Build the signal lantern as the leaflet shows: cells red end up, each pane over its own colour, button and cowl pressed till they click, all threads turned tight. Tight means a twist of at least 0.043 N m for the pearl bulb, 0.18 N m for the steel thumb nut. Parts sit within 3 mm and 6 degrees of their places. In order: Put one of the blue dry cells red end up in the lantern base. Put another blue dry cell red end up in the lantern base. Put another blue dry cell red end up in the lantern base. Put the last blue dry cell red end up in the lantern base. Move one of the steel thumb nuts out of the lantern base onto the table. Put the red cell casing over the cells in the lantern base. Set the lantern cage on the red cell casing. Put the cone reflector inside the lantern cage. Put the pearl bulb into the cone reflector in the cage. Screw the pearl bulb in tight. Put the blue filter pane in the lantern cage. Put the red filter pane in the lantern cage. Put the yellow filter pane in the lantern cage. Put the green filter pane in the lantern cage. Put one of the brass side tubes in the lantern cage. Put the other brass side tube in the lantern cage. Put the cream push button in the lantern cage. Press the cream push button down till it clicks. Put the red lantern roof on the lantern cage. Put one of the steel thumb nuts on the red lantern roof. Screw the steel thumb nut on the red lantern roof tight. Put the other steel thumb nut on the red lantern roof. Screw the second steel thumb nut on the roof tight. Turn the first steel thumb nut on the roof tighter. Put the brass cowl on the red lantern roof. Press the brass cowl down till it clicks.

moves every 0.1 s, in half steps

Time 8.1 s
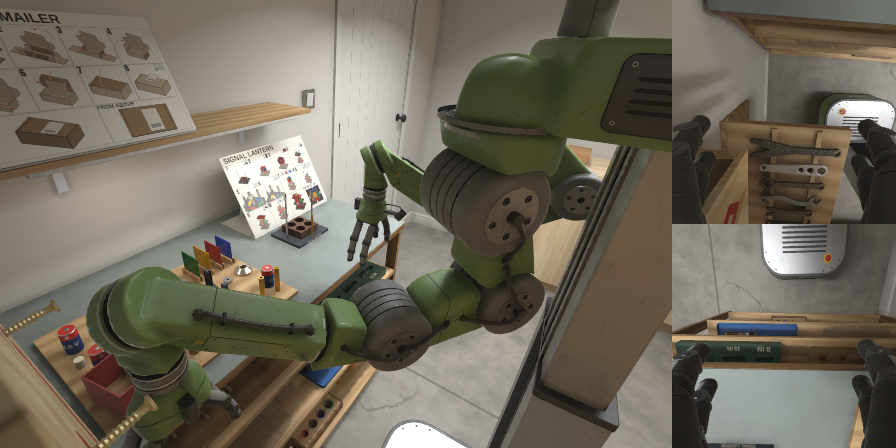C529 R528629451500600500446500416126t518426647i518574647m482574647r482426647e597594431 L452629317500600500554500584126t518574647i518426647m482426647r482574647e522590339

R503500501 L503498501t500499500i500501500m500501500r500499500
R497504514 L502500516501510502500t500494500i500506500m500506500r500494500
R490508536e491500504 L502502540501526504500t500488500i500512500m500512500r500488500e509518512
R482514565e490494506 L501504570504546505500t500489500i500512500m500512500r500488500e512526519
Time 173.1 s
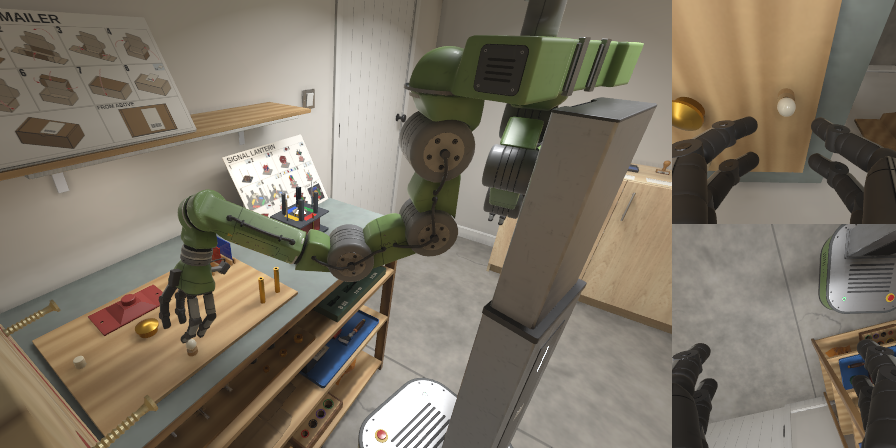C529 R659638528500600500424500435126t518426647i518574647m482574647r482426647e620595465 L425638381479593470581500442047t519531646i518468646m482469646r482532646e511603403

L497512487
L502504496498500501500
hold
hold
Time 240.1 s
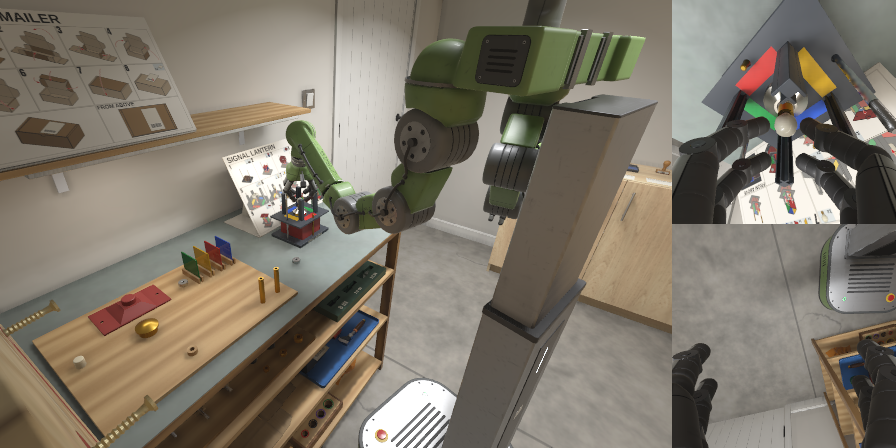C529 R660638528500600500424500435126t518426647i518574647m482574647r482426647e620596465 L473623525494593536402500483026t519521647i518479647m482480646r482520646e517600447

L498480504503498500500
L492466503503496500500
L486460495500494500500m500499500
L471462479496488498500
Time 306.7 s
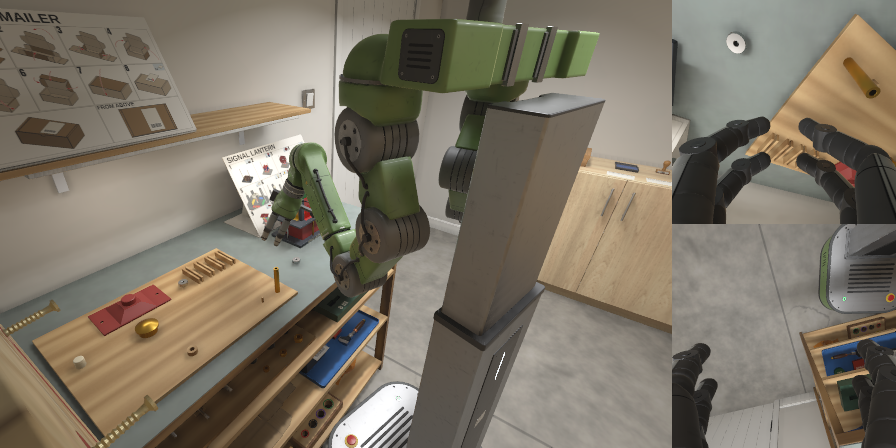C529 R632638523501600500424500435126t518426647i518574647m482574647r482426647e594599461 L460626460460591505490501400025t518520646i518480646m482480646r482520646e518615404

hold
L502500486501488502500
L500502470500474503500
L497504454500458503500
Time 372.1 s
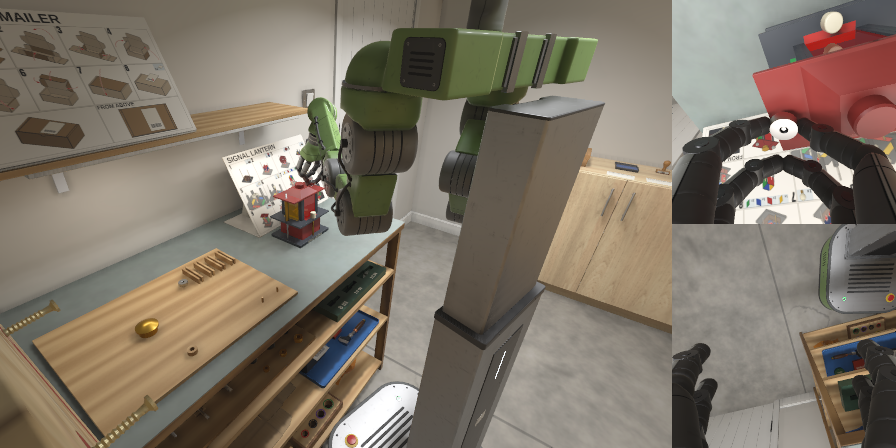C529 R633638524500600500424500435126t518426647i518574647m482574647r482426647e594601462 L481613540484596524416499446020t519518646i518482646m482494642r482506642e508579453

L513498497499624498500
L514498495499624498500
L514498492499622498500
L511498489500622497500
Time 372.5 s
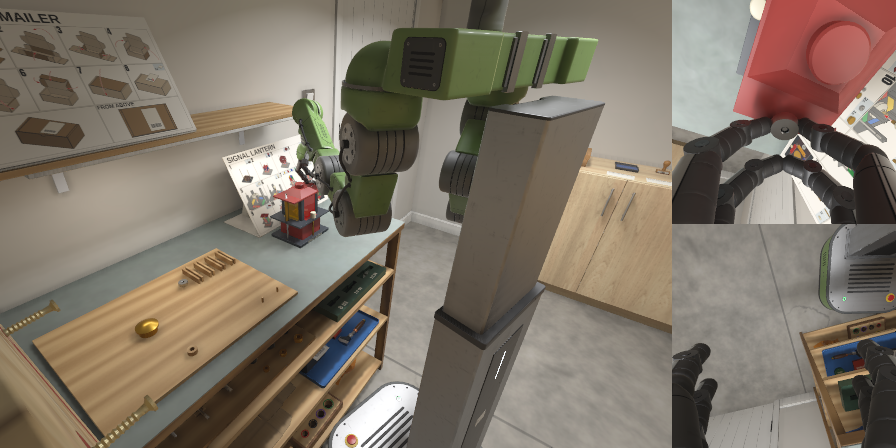C529 R633638524500600500424500435126t518426647i518574647m482574647r482426647e594601462 L484613540508596527405499530020t519518646i518483646m482494642r482506642e503576453

L510498487499622498500
L508498484499624498500e471460540
Re499496498 L505498484499620498500e474470545
L503498485499598498500e482476542
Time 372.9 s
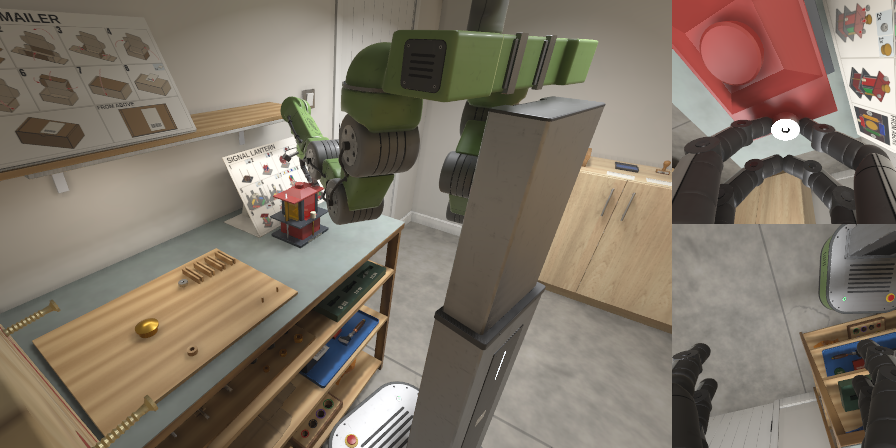C529 R633638523500600500424500435126t518426647i518574647m482574647r482426647e594601462 L487613538527596511462500592020t519519646i518483646m482494642r482506642e498569460

L500498487500572500500e489478531
L500498490500540500500e493490518
Le498496507
L499498496500502500500
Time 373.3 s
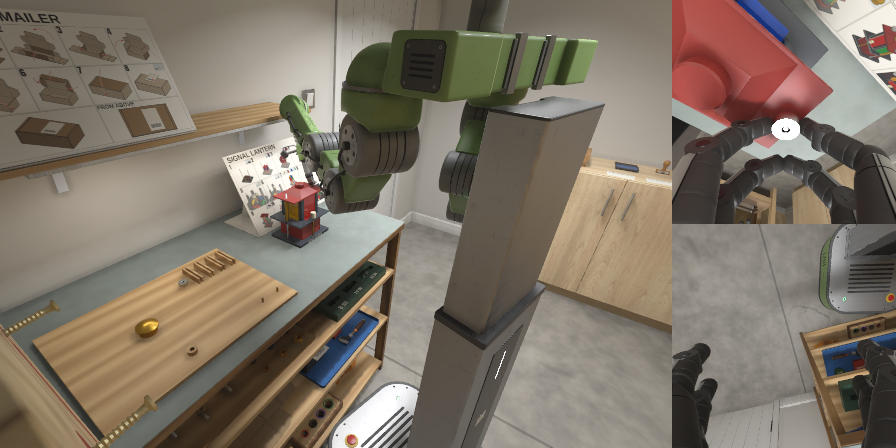C529 R633638524500600500424500435126t518426647i518574647m482574647r482426647e594601462 L487613536529596501495500600020t519519646i518483646m482494642r482506642e496566464

hold
Lt500489497i500514495m500506498r500494498
Lt500496499i500505499m500502499r500498499
L499496496500496500500t500501500i500499500m500499500r500501500
L499494498500484500500t500501500i500499500m500499500r500501500
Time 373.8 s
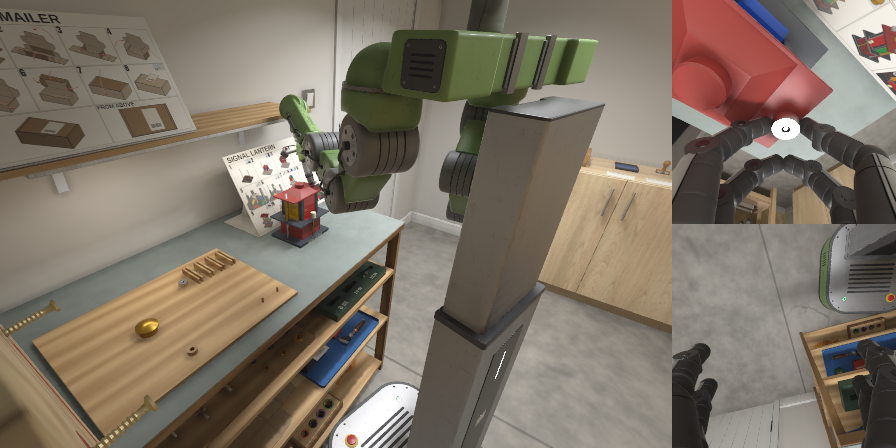C529 R633638523500600500424500435126t518426647i518574647m482574647r482426647e594601462 L487613536529596502494500600022t519520647i518483647m482493643r482506643e496566464

L498492501500464500500t500502500i500498500m500498500r500502500
L497492502500432500500i500498500m500498500r500502500
L496496505500406500500t500503499i500496499m500496500r500504500
L494498505500392500500t500501500m500494501r500506501
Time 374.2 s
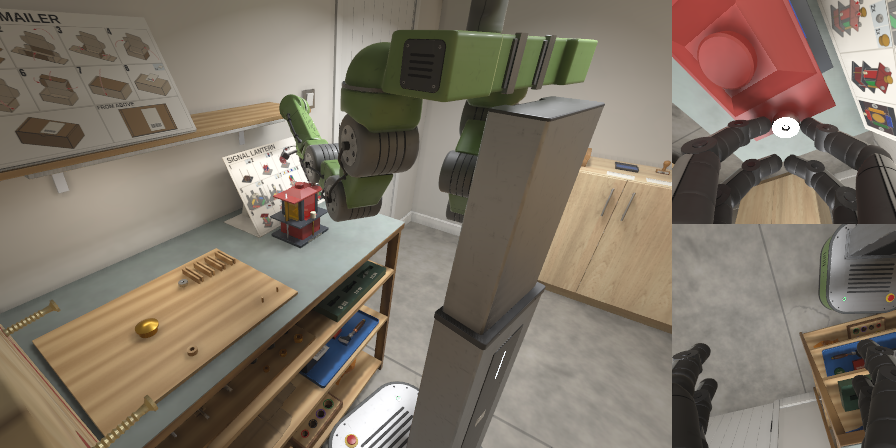C529 R633638523500600500424500435126t518426647i518574647m482574647r482426647e594601462 L486612538525596514453500588026t519522647i518480647m482491643r482509643e497574460

L494498505500388500500t500501500i500497500m500490502r500511502
L492500503502386499500m500490503r500511503
L490500503502386499500m500491503r500509503
L488500501500386500500r500506502
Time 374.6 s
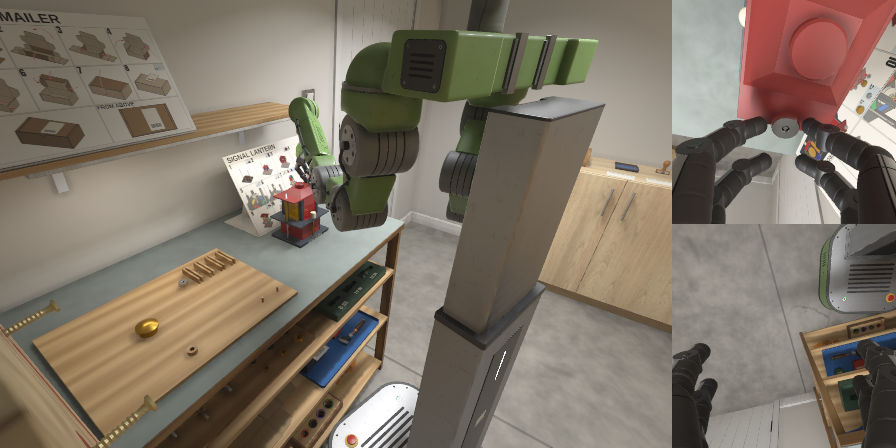C529 R633638523500600500424500435126t518426647i518574647m482574647r482426647e594601462 L484612539508596528404500527030t519523647i518477646m482480646r482520646e502586456

L489498499500388500500m500497501
L489498496500388500500
L490498493500388500500m500499500
L491498492500386500500
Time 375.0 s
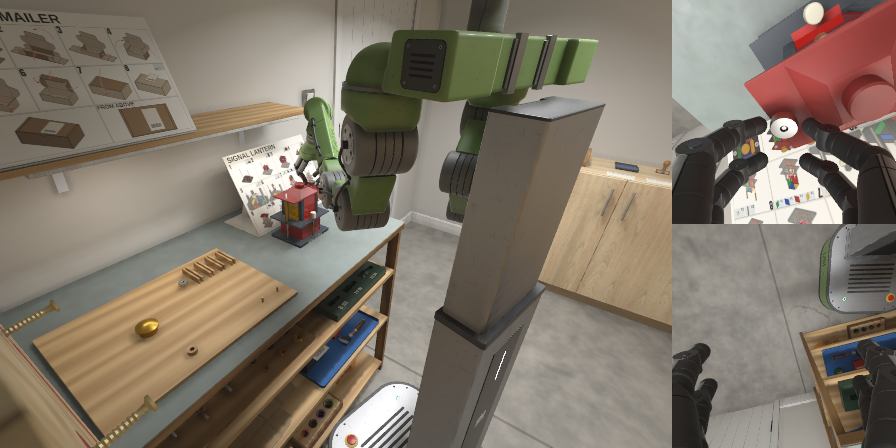C529 R633638523500600500424500435126t518426647i518574647m482574647r482426647e594601462 L481612539485596525413500450030t519523647i518477646m482477647r482523646e507588457

L491500489500386500500m500499500
L493498488500388500500
L495498486500388500500
L497498487500388500500
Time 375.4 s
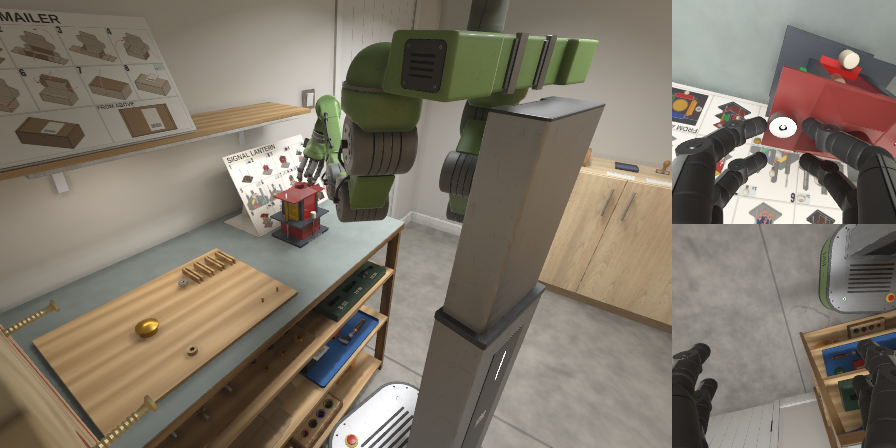C529 R633638524500600500424500435126t518426647i518574647m482574647r482426647e594601462 L479612537472596507476500403030t519523647i518477646m482477647r482523646e509584463

L499498486500388500500
L502498486501388502500
L505498486501388502500
L507498487502388499500
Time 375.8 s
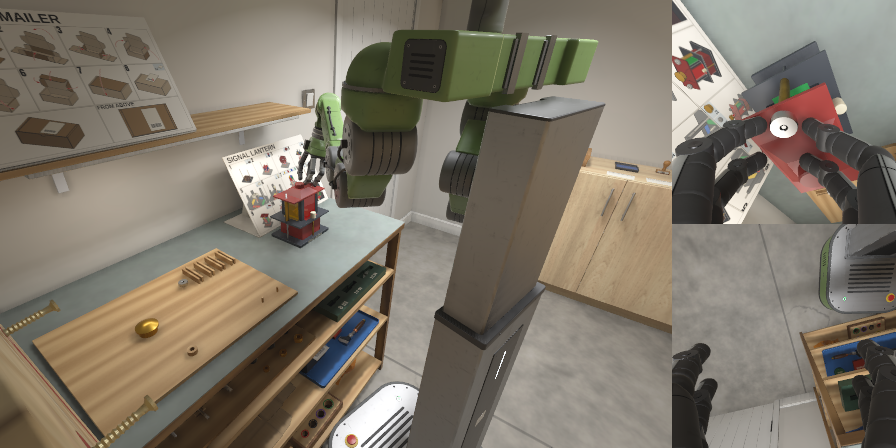C529 R633638524500600500424500435126t518426647i518574647m482574647r482426647e594601462 L480612534475595484553500415030t519523647i518477646m482477647r482523646e508574471

L507498487502392499500
L507502490500410500500
L504504492500434500500
L504502495502462499500
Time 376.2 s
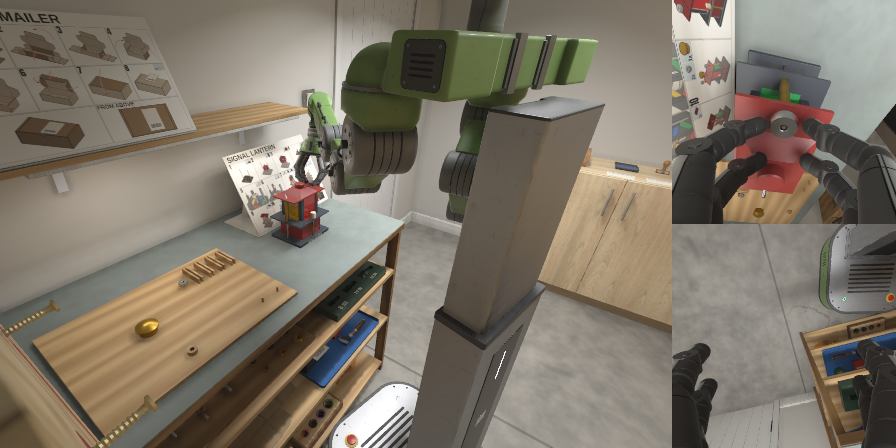C529 R633638523500600500424500435126t518426647i518574647m482574647r482426647e594601462 L482613532489595472593500464030t519523647i518477646m482477647r482523646e504563475

hold
hold
hold
hold
L499500496t500497500i500502500m500502500r500498500
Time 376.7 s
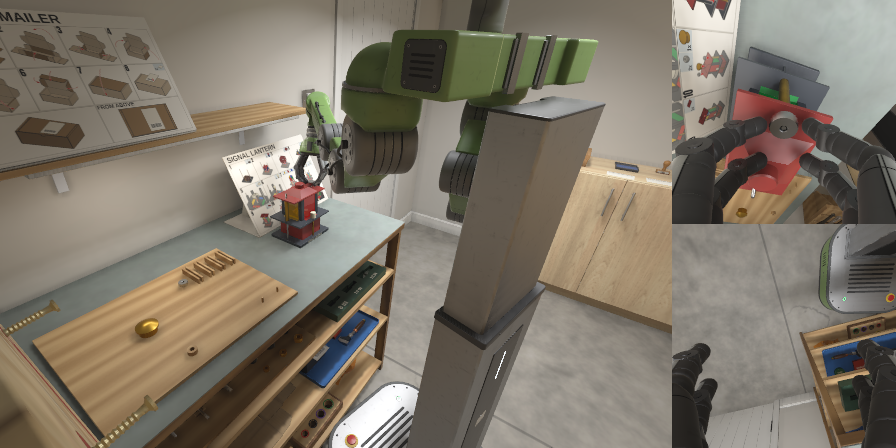C529 R633638523500600500424500435126t518426647i518574647m482574647r482426647e594601462 L482613532491596472595500470030t519523647i518477646m482477646r482523646e504562475

L499502496500502500500t500495500i500505500m500504500r500495500
Lt500495500m500504500
L499500496500502500500t500495500i500505500m500504500r500495500
L499498496500504500500t500499500i500499500m500504500r500495500
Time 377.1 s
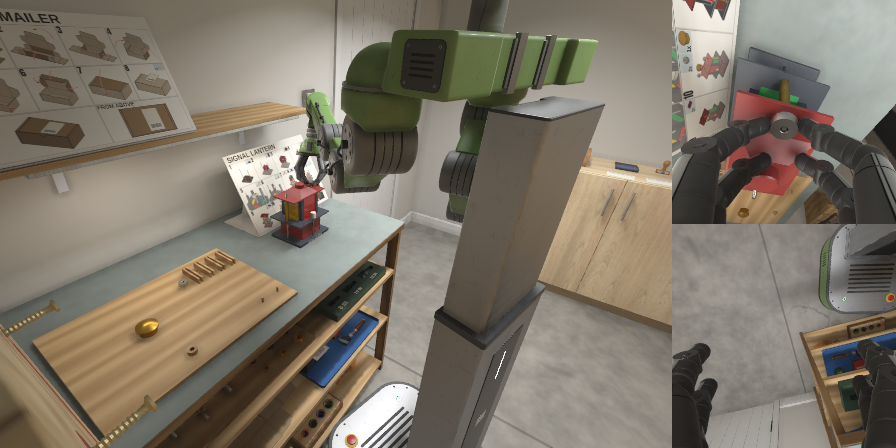C529 R633638523500600500424500435126t518426647i518574647m482574647r482426647e594601462 L482613532491596472595500469022t519519647i518480647m482481646r482518646e504563475

L498498497500510500500m500504500
L498500497501524502500t500496498i500506498m500503499r500496498
L496500498501542502500t500490497i500514496m500509497r500490496
L493498500500574500500t500485494i500520492m500516493r500484492
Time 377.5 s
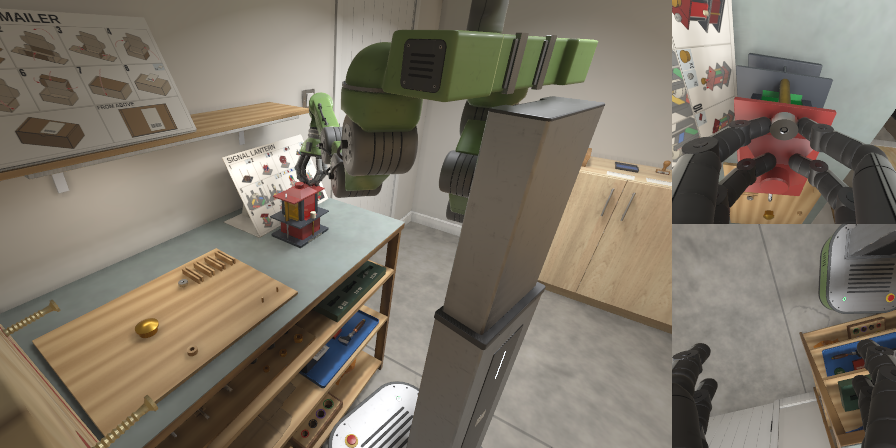C529 R633638523500600500424500435126t518426647i518574647m482574647r482426647e594601462 L481613533485596475586500448020t519517646i518482646m482488645r482510644e505564473

Re501502502 L491498505500602500500t500485494i500520492m500515493r500485493e521524471
L492498506500618500500t500485494i500521492m500511495r500490496e522532460
Re501502502 L495498506500622500500m500508497e517538454
Re501504502 L497498510500624500500e512540453
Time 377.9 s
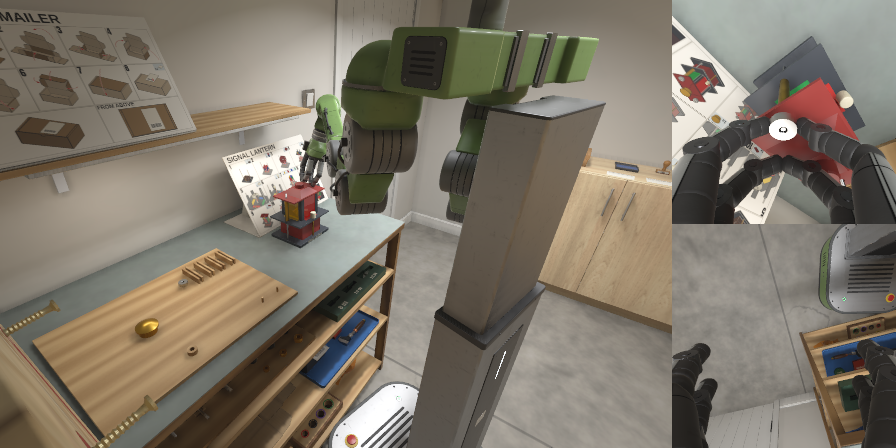C529 R633638523500600500424500435126t518426647i518574647m482574647r482426647e594601462 L479613535471596494519500402019t519516646i518482646m482493642r482505642e509571466

L500498510500622500500r500493497e506538452
Re501504502 L503498508500622500500t500487495i500520492m500507497r500494497e499532453
L506498508500622500500t500488496i500519493m500506498r500495498e493524458
Re501504502 L508498507500622500500i500518493m500505498r500496498e489516463
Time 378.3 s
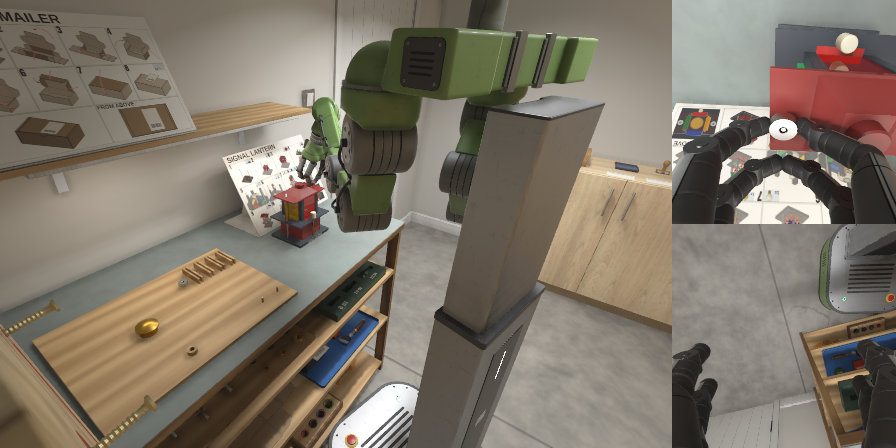C529 R633638524500600500424500435126t518426647i518574647m482574647r482426647e594602462 L480613539477596519437500422019t519517647i518482647m482493643r482505642e510577456

L511498504500622500500t500489496m500504498r500497499
L513498500500622500500t499490496i500516494m500503499r500498499
L512498499500624500500t499491496i500514495m500501499r500499500
L512498496497624500500t500491497i500513495r500500501
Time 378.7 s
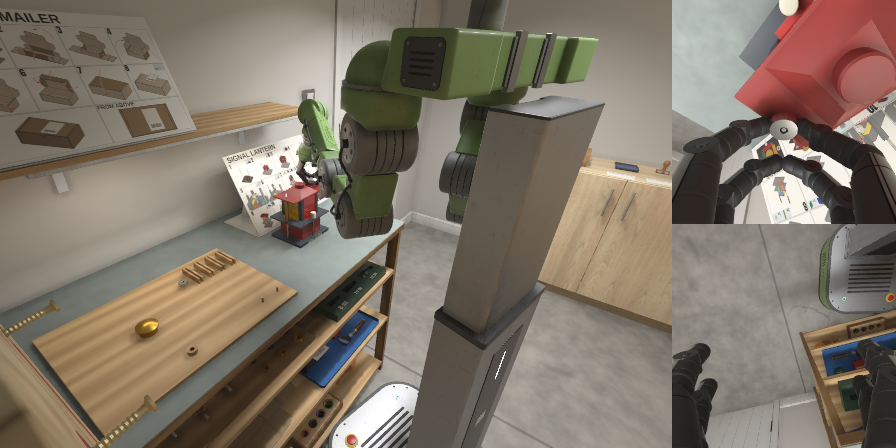C529 R633638524500600500424500435126t518426647i518574647m482574647r482426647e595602462 L483613540499595530400499499019t518517647i518482647m482492643r482506643e506578451

L512498493497622500500t500492497i500512496m500499500
L513498490499622498500m500501500
L510498487499622498500r500499499e470460530
L508498484499622498500m500501500r500500499e471464540
